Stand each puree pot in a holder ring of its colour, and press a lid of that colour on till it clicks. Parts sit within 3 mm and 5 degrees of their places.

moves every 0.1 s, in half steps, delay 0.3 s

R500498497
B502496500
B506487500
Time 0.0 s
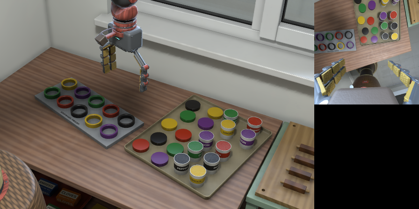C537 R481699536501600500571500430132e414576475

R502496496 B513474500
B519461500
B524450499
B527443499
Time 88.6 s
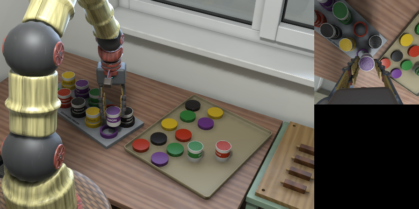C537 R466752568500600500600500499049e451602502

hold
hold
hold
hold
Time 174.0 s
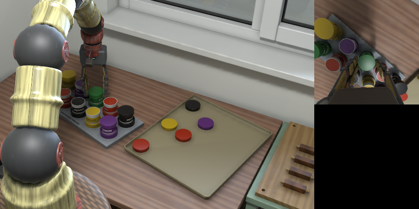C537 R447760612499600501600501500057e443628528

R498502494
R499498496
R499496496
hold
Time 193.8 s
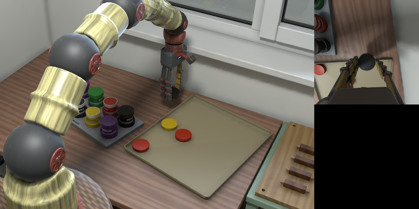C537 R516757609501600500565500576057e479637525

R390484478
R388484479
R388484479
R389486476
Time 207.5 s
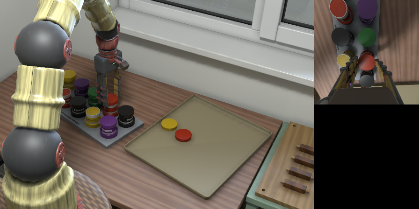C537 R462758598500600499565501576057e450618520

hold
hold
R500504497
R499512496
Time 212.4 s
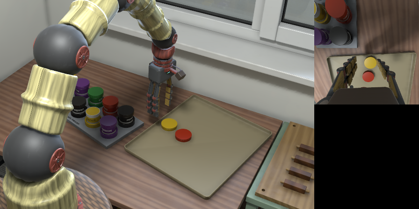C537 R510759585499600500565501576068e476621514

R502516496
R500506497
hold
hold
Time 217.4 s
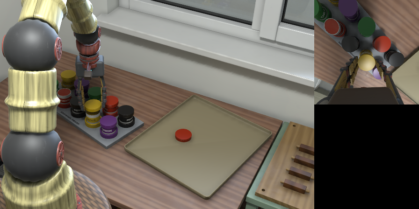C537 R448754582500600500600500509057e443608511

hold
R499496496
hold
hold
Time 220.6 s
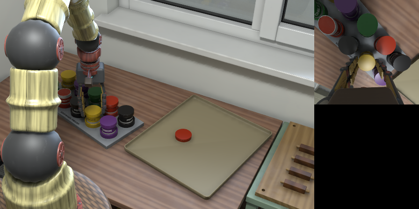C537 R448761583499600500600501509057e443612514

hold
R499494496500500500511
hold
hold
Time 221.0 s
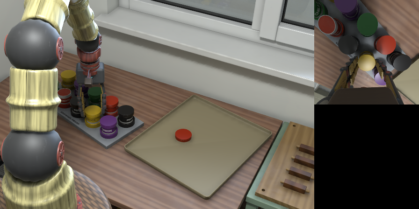C537 R448761583499600500600501509057e443612514

hold
hold
hold
R502496499
R500484500
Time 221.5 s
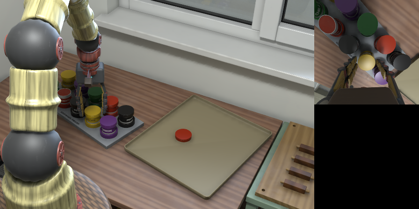C537 R448760582499600500600501509066e443612513

R502470499501500502500
R519454495
R547450488
R578458486
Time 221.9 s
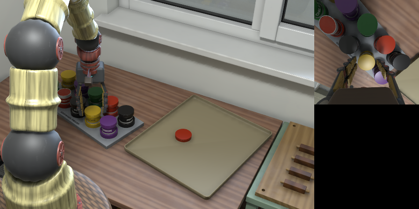C537 R448759583499600500600501509068e443612513

R600478481
R610494481
R612500480499500498500
R610506481
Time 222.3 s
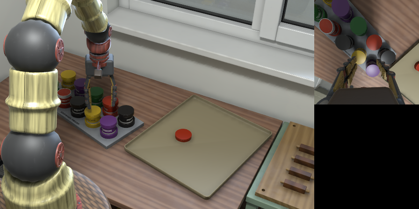C537 R458751581498600501600501509068e447606509

R609508479
R609510479
R609512479
R610514481
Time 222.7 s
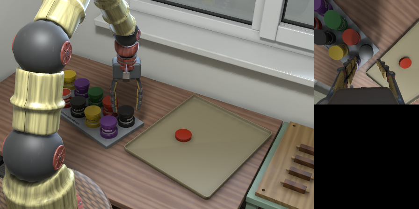C537 R481752577498600500600502509068e458607507

R610516481
R607522481
R605528480
R593536482
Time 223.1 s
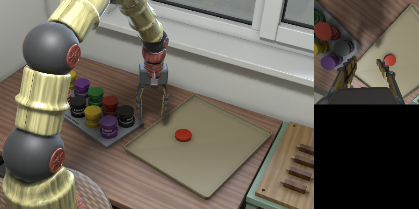C537 R503755573498600500600502509068e470611506

R577542484
R550542488
R528538493500500497500
R509528495
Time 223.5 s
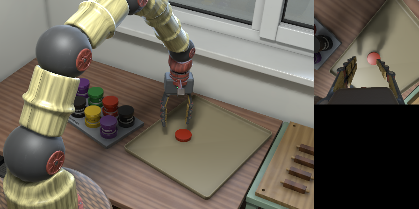C537 R523762570498600500600502509068e482617506

R503516497
hold
hold
hold
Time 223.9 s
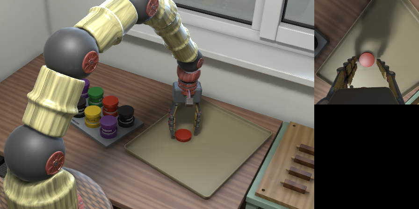C537 R528769569499600500600501509068e488624508

R499504498
R499510498
R497516497
R500516497
R500512497
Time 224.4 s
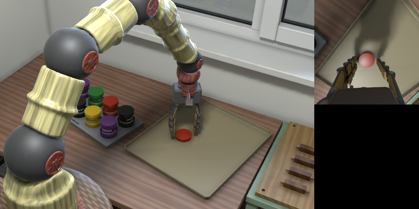C537 R529770569500600500600500509068e488625509

R500508497
hold
hold
hold
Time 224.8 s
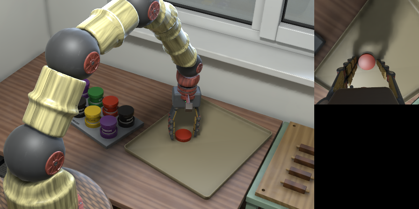C537 R529774569500600500600501509068e488627510

R500496497500500500480
hold
hold
hold
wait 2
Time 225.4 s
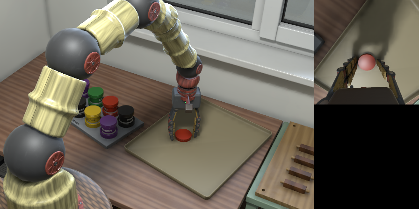C537 R529774569500600499600500509068e489628510

hold
hold
hold
hold
hold
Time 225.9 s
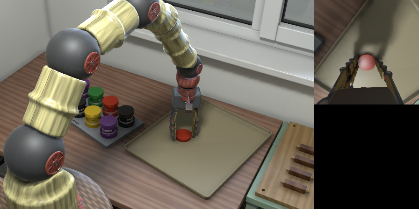C537 R529774569500600499600500509058e489628510

hold
R499494498
R496478498
R490458500
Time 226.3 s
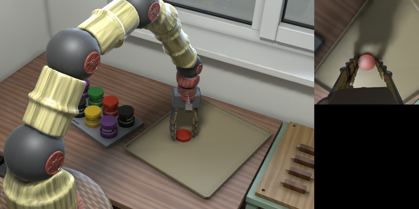C537 R529774569500600499600500509057e489628510

R472436507
R448426516
R423428526
R404440534
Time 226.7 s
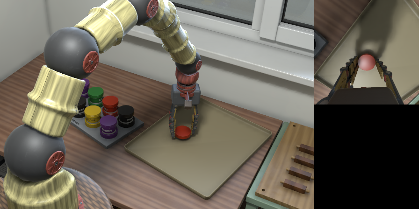C537 R527770569500600500600500509057e487625509

R392456535
R389468538
R388478539
R386482540
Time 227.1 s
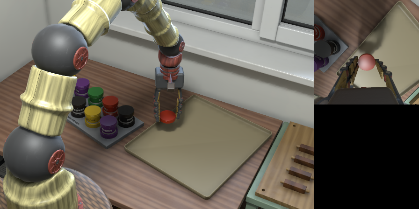C537 R511757575500600500600500509057e477616508

R385484539
R385484539
R386484537
R385486539
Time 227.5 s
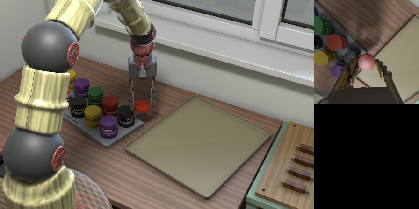C537 R489753584500600499600500509057e465612511

R385486539
R385486539
R386486537
R385488539
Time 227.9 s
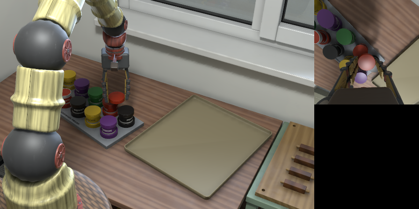C537 R465751592500600499600500509057e453612514

R386490540
R386496537
R397502534
R409508530
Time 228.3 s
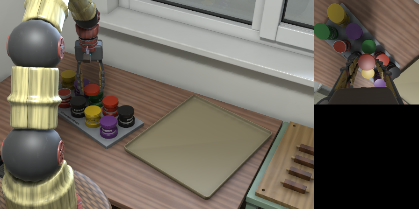C537 R445749600500600499600500509057e441614518

R431516522
R452522513502500499500
R475522507
R488518502
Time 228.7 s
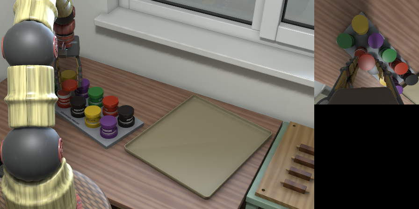C537 R424750608500600499600500509057e431619523

R499510498501500502500
R502506496
hold
R500498497
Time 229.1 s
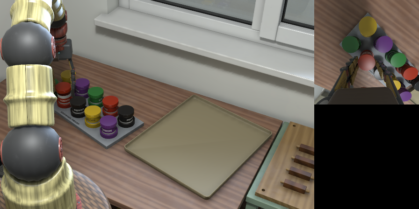C537 R417755610500600500600500509057e427624526

hold
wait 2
R500500497
R500506497500500503500
R500508497
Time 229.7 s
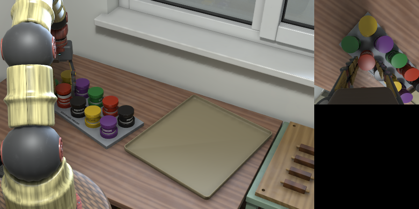C537 R417756610500600500600500509057e427624526

R500506497
R500504497
R500502497
hold
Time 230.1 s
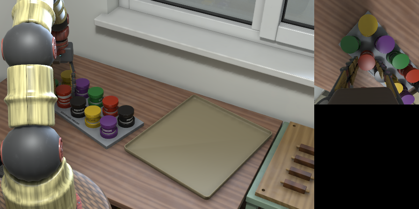C537 R417758610499600499600501509057e427625527

R500498497
hold
hold
hold
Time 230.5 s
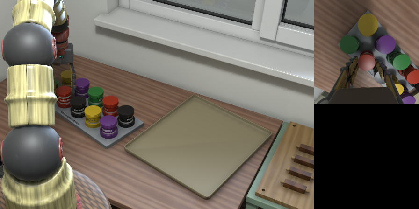C537 R417759610499600499600501509057e427626527

R500502497
R499510496
R499522493
R500530490
R500540487
R500548487
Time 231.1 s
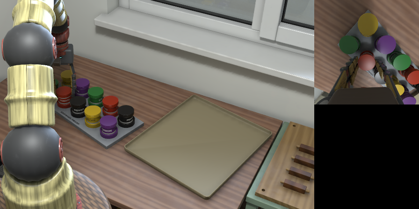C537 R418760610499600499600501509057e427627527

R502550486
hold
hold
R498524491
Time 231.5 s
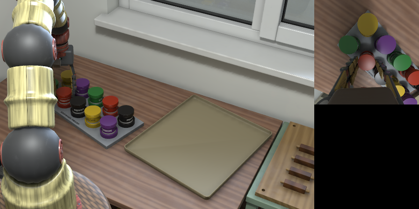C537 R418760610499600501600501509057e427628528

R499504496
R499500496
R499498496
hold
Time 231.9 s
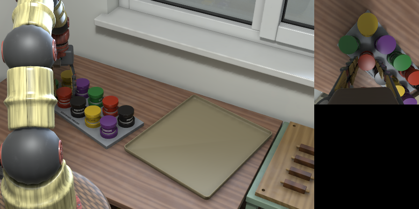C537 R418760610499600500600501509057e427628528

hold
R501494494500500500500
hold
hold
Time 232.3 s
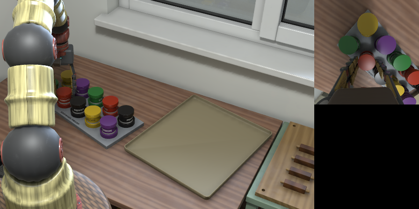C537 R418760611499600499600501509057e427627528

hold
R501494494500500500511
hold
R499494496
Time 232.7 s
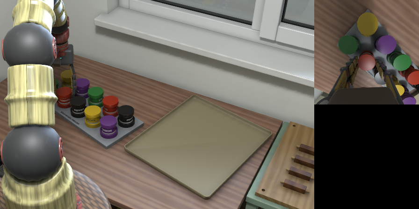C537 R418760610499600499600501509057e427627527

hold
hold
hold
R502492499
R500480500501500502500
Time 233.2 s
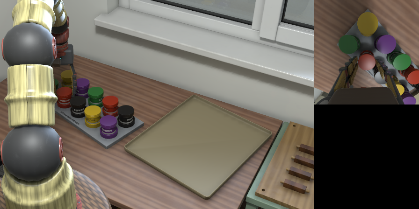C537 R418760610499600499600501509064e427626527

R499462498
R499440493
R500424484
R502416473
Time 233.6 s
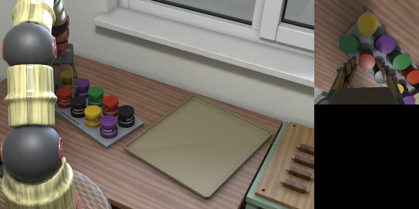C537 R418759610499600499600501509068e427626527

R503424459
R506442447
R505460442
R505476452
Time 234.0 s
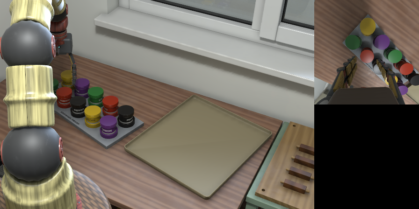C537 R418746608498600500600502509068e428617521

R502484468
hold
hold
hold
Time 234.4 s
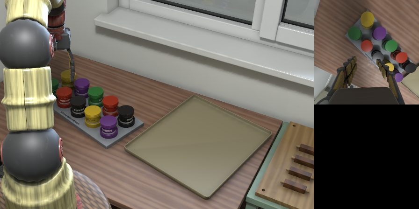C537 R418737598498600500600502509068e429607513

hold
hold
hold
hold
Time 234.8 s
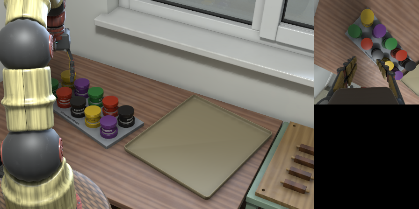C537 R418737596499600499600502509068e429606512

R502496496
hold
hold
hold
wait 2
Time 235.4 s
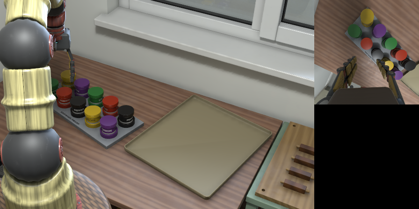C537 R419737596499600499600502509068e429606511

hold
hold
hold
hold
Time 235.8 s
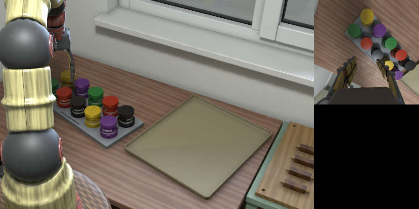C537 R419737596499600499600502509068e429606511

hold
hold
hold
hold
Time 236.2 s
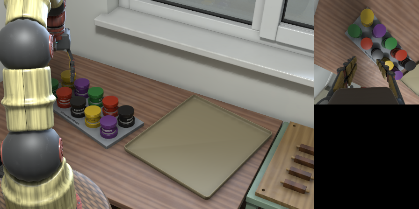C537 R419737596499600499600502509068e429606511

done
